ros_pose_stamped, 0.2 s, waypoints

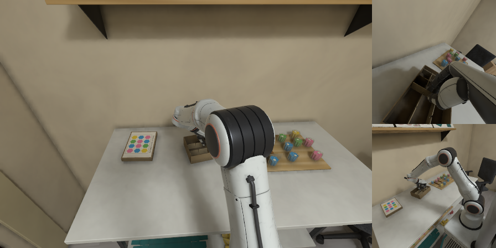R 699 5 58, 16 -2 -99, 24 -97 6, 0, tips 21 55 177, 34 74 178, 9 74 177, -14 61 80, -31 60 73. Base. Camera 29 153 699, 80 -4 -60, -5 -100 0
pose: {position: {x: 0.6994, y: 0.0055, z: 0.0582}, orientation: {x: 0.989, y: 0.122, z: 0.077, w: 0.020}}
gripper: {position: 0.0000}
thumb: {thumb_x: 0.0213, thumb_y: 0.0551, thumb_z: 0.1766}
index: {index_x: 0.0339, index_y: 0.0743, index_z: 0.1778}
middle: {middle_x: 0.0093, middle_y: 0.0739, middle_z: 0.1775}
ring: {ring_x: -0.0143, ring_y: 0.0609, ring_z: 0.0796}
little: {little_x: -0.0312, little_y: 0.0597, little_z: 0.0725}
base: {forward: 0.0000, left: 0.0000, turn_left: 0.000}

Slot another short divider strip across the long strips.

pose: {position: {x: 0.6994, y: 0.0055, z: 0.0482}, orientation: {x: 0.990, y: 0.118, z: 0.074, w: 0.019}}
thumb: {thumb_x: 0.0212, thumb_y: 0.0648, thumb_z: 0.1737}
index: {index_x: 0.0332, index_y: 0.0714, index_z: 0.1768}
middle: {middle_x: 0.0089, middle_y: 0.0703, middle_z: 0.1758}
ring: {ring_x: -0.0148, ring_y: 0.0606, ring_z: 0.0797}
little: {little_x: -0.0302, little_y: 0.0587, little_z: 0.0732}
base: {forward: -0.0002, left: -0.0002, turn_left: 0.000}
